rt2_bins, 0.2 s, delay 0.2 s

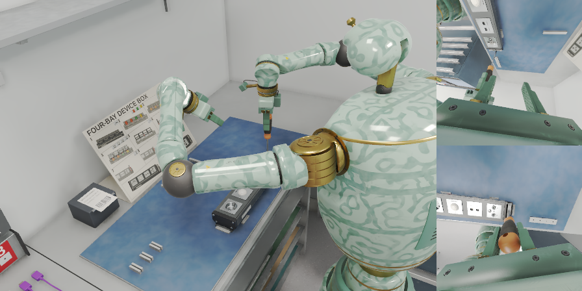R 466 67 214, 1 0 -100, 71 -71 1, 33. L 512 255 285, 12 -67 -73, 98 17 0, 55. Base. Camera -416 778 904, 72 -41 -56, -54 -84 -8

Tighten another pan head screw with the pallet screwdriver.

0 127 128 128 127 128 43 255 128 128 128 128 128 128 127 128 128 128
